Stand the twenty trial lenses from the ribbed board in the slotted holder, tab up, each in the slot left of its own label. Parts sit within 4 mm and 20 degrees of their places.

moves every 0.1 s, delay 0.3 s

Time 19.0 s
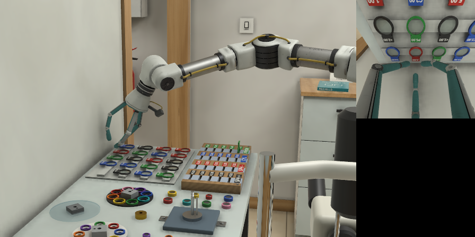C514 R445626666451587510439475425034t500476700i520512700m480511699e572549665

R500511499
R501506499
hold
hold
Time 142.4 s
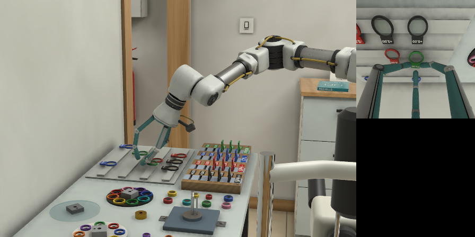C514 R472628631450586511440474424021t500481699i515510700m489507698e582550677

R544497555502500510500e565509544
R544498556502500509500
R543499554502500508500
R540499549502500508500
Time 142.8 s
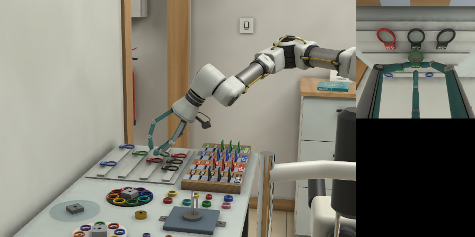C514 R484625647440579513443469424021t500481699i515510700m489507698e600552692

R537500541502500507500
R534506526502500507500
R531511512502500507500
R525514502501500506500
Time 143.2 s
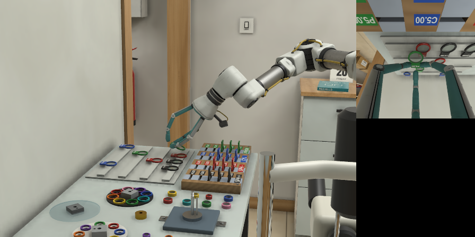C514 R496625664433573514447465423021t500481699i516510700m489507698e621557702

R519511498
R513504496
R510497496500500500500e507496501
R508491497500500497500e504491501
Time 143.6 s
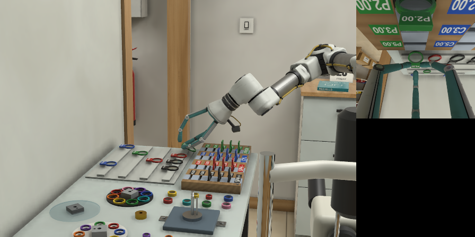C514 R505628668428568515449463422021t500481699i516510700m489507698e632561705

R507487498499500493500
R508485498498500487500
R509483497496500481500
R510482496495500477500
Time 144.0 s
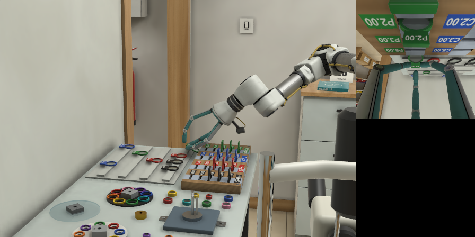C514 R507627667430569515448464422021t500481699i516510700m489507698e633559705

R511483495494500474500
R512485495494500474500
R514486494494500473500
R517488494495500474500
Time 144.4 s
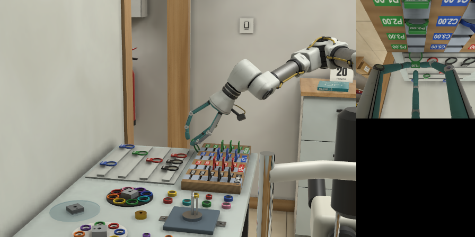C514 R511623667447584511441473424021t500481699i516510700m489507698e628551704

R520488493495500475500e475477489
R523489492496500483500
R525490492498500491500
R524492493500500498500
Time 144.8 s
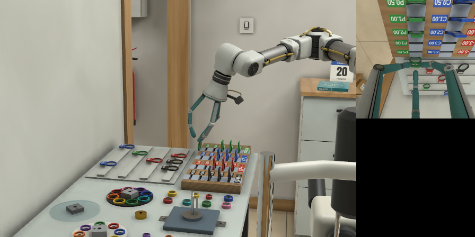C514 R518621665473596506435486425021t500481699i516510700m489507698e620544701

R519494495
R511496497
hold
hold
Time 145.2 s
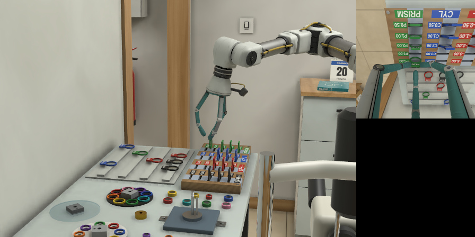C514 R525618663479598504434490425021t500481699i516510700m489507698e622541701

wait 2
R502500499499499500500
R503501499498497501500
R503503499
R502505499
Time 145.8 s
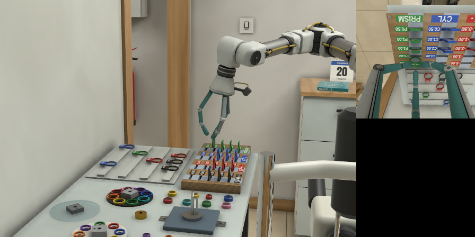C514 R526618663479598505434490425021t500481699i516510700m489507698e623542702

R501506499
R500506499
R500506499
R500506499
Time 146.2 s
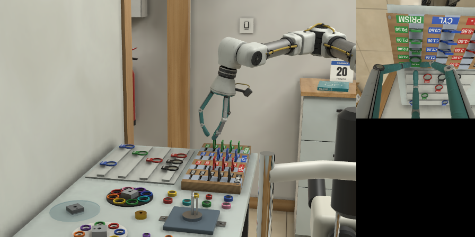C514 R527619663479598502436488424021t500481699i516510700m489507698e625543702

R501507498
R501507498
R501506498
R501505499
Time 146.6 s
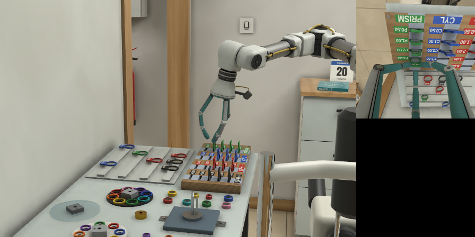C514 R527622663479598502436488424021t500481699i516510700m489507698e624544702

hold
hold
hold
hold
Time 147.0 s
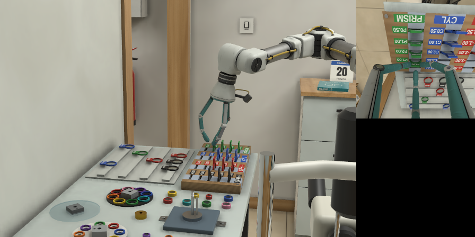C514 R527624663479598502436488424021t500481699i516510700m489507698e624545702

hold
Rt500502499i498497499
Rt500501500i500499500
Rt500499500i501500500m499501500
Rt500498500i501500500m498501500
Rt500497500i502501500m497501500
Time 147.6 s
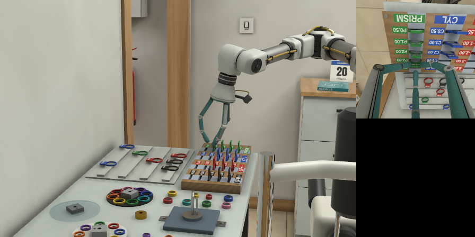C514 R527624663479598502436488424021t500480699i516510700m489507698e624545702

Rt500497500i502501500m497502500
Ri503501500m497502500
Rt500500501m495503501
R498496499t500501500
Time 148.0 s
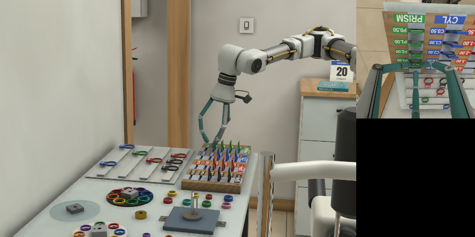C514 R527624663479598502436488424026t500478699i518511700m486508698e624545702

R492490501m497502501
R483486503t500500499m498501501
R473485505501500501500t500499500
R462489507501500503500e476495491
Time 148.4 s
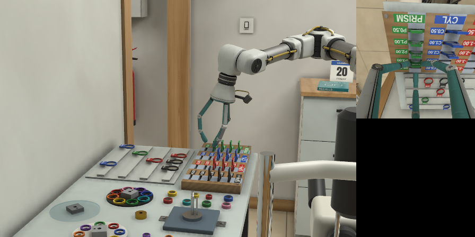C514 R527624663479598502436488424032t500477700i520512700m482511699e624545702

R451495510502500505500e472496489
R442501513502500507500e468500487
R436504515502500508500e465504485
R433505516503501509500e463508483
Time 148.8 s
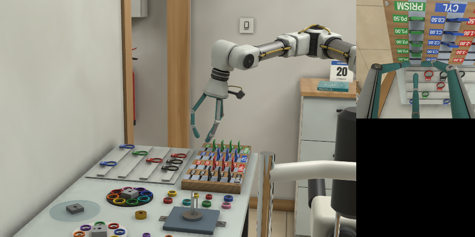C514 R517620665477597503437487424034t500476699i520512700m480512700e617543699

R433505516503501509500e463508481
R434505515503501509500e462511479
R433505516503500509500e461511476
R433505516503501509500e460513473
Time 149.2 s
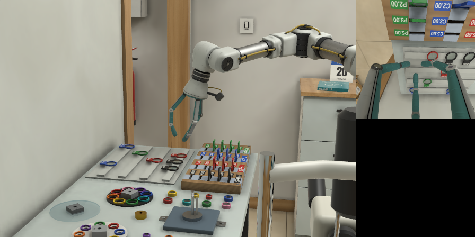C514 R496622670470595505437484424034t500476699i520512700m480512700e604544694

R433505516503501509500e458515469
R435505515502501509500e458516466
R439505514502500509500
R448504512502500508500
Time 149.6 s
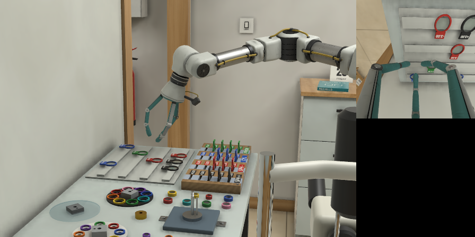C514 R474624676461592507438480424034t500476699i520512700m480512700e591547685

R461502509502500506500
R475501505502501504500
hold
R496499500
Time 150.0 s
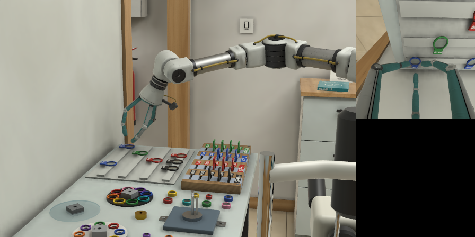C514 R454625680454588509440476423034t500476699i520512700m480512700e579552674

hold
hold
hold
R500503499500500501500
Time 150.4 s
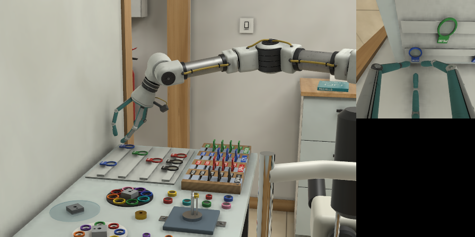C514 R449626681452587510440476424034t500476699i520512700m480512700e577553671

R499508500
R498514500500501501500
R498516499500501501500
R499515498
R500512498
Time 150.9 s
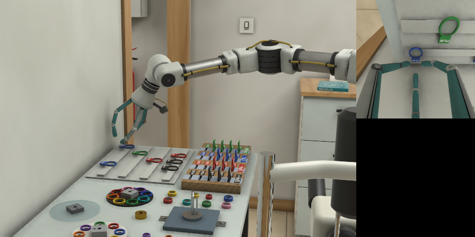C514 R448628682451587510440475424034t500476699i520512700m480512700e576555671

hold
R501502499
hold
Rt500502500i497498500m503498500
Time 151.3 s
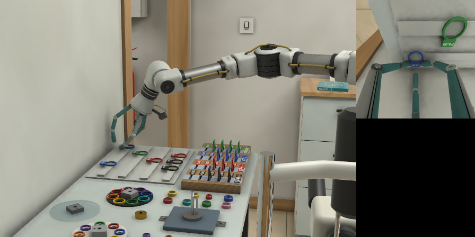C514 R447633682451586510440475424034t500477699i520512700m480512700e576557670

Rt500504500i496497500m505497500
Rt500504500i496497500
Rt500504500i497498500
Rt500502499i495497498m504497498
Rt500502499i495496498m504497498
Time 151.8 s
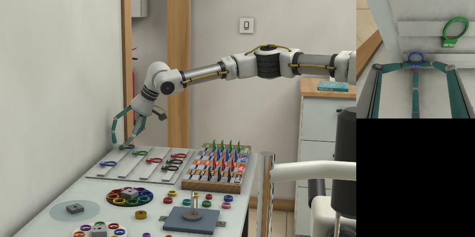C514 R448633682451586511440475424027t500479699i517510700m484510700e576558670

R501497498t500504499i494495498m505497499
R503491498501500503500
R505485496501500505500i496495499
R513481491502500508500e523489526
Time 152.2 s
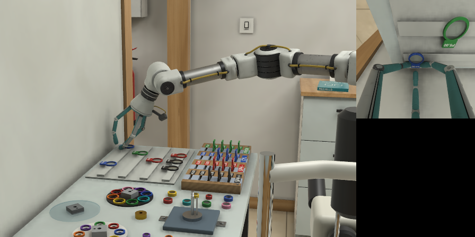C514 R447633682451586510440475424021t500480699i515510699m488507698e576558670

R523481484502500510500
R536485474502500511500i496494498
R547490465502500510500
R553493459501499509500
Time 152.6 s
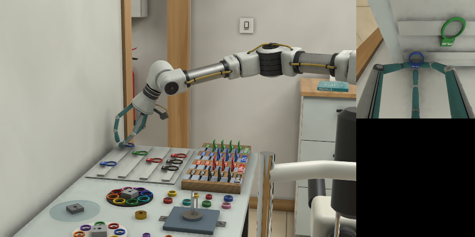C514 R449629681446583512441473424019t500481699i515510700m491505698e582554677

R555496456501499508500e543506531
R556497456501499507500i497493498e537508525
R556498456501500507500e534509521
R555498456501500507500e530511517
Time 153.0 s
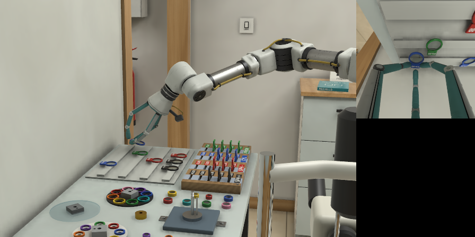C514 R463625671437577514444468423019t500481699i514510699m491505698e597555690

R554499457501500507500e528512515
R553500459501500506500
R550502463501500506500
R544507472502500507500
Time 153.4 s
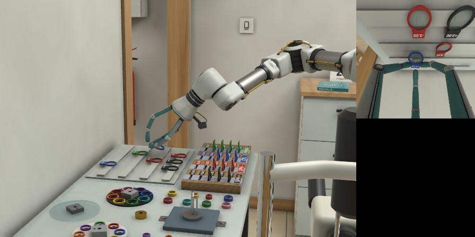C514 R480625658431571515447465423020t500480699i515509699m491505698e607557696

R536511481502500507500
R527513488
R519511493501499503500
R513504495
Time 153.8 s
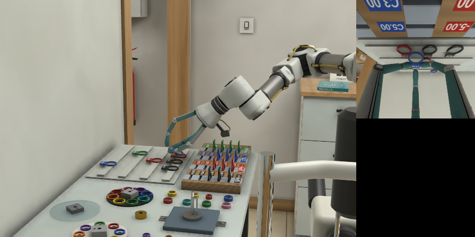C514 R495626647426565516450462422020t500480699i516509699m491505698e613563699

R510497497500500500500
R508491498499500497500
R507488498498500494500e501484501
R507486498497500488500
